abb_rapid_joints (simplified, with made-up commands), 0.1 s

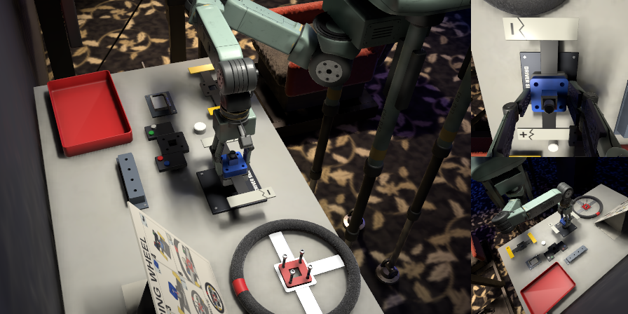R joints 35 110 -76 120 -66 92 -3, 569 190 948, 0 0 -100, 100 0 0, 59. Torso joints 618. Base. Camera 883 1000 1844, -26 -65 -71, -94 33 4
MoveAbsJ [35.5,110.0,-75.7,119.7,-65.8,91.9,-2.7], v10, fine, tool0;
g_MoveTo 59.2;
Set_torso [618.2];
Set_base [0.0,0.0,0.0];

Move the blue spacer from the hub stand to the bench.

g_MoveTo 51.8;
Set_base [0.1,0.0,0.0];
